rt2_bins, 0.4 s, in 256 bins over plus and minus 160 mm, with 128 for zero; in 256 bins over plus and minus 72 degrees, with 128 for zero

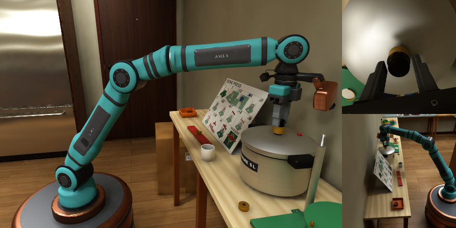R 843 412 217, 0 0 -100, 11 99 0, 39. Camera 1087 -311 464, -69 66 -31, 69 72 -1

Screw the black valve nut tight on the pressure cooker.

0 128 128 134 128 127 128 137
